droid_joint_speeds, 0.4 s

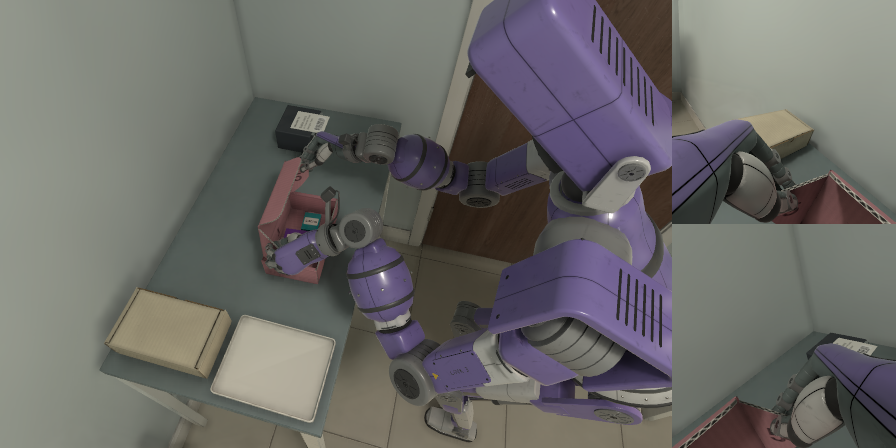R joints 52 12 -19 108 -4 -73 89, 630 -118 896, 55 51 -66, 66 -75 -3, 0, tips 15 39 124, 21 51 125, 5 53 125, -13 50 122. L joints 51 11 -32 114 -26 -94 114, 584 118 894, 70 -26 -66, -32 -95 4, 0, tips 15 -40 124, 21 -52 125, 4 -53 125, -13 -50 122. Torso joints 389. Base. Camera 269 489 1670, 23 -51 -83, -91 -41 -1

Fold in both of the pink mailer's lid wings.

[0.13, -0.11, -0.20, -0.02, -0.21, -0.49, 0.74, 1.00, 0.000, 0.000, 0.000, 0.000, 0.004, 0.001, 0.000, 0.000, 0.000, 0.000, 0.000, 0.000, 0.10, -0.29, 0.01, -0.19, -0.15, -0.31, 0.48, 1.00, 0.000, 0.000, 0.000, 0.000, 0.000, 0.000, 0.000, 0.000, 0.000, 0.000, 0.000, 0.000, -0.001, 0.000, 0.000, 0.000]
